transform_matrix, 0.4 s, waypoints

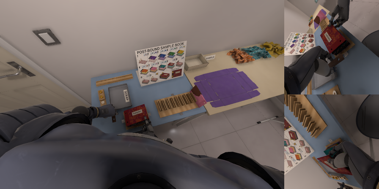R 257 24 99, 83 55 2, 18 -23 -96, 0, tips 15 40 124, 24 53 125, 1 52 124, -10 40 61, -21 37 54. L 230 248 97, 15 8 -99, -48 88 0, 10, tips 15 -30 124, 15 -66 126, 6 -44 68, -10 -42 60, -21 -40 54. Base. Head 13 63. Camera 111 15 736, 44 10 -89, 23 -97 0
right matrix: 0.526 0.175 0.832 0.257 -0.799 -0.234 0.554 0.024 0.292 -0.956 0.017 0.099; gripper: 0.000; thumb: 0.015 0.040 0.124; index: 0.024 0.053 0.125; middle: 0.001 0.052 0.124; ring: -0.010 0.040 0.061; little: -0.021 0.037 0.054
left matrix: -0.864 -0.481 0.150 0.230 -0.474 0.877 0.081 0.248 -0.170 -0.001 -0.985 0.097; gripper: 0.010; thumb: 0.015 -0.030 0.124; index: 0.015 -0.066 0.126; middle: 0.006 -0.044 0.068; ring: -0.010 -0.042 0.060; little: -0.021 -0.040 0.054
base: 0.000 0.000 0.000
head: 0.234 1.100

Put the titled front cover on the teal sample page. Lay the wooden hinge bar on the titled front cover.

right matrix: 0.524 0.181 0.832 0.256 -0.802 -0.224 0.554 0.025 0.287 -0.958 0.028 0.094; gripper: 0.001; thumb: 0.019 0.072 0.108; index: 0.020 0.038 0.118; middle: 0.005 0.039 0.116; little: -0.020 0.037 0.054
left gripper: 0.000; thumb: 0.015 -0.035 0.123; index: 0.015 -0.061 0.125; middle: 0.006 -0.044 0.067
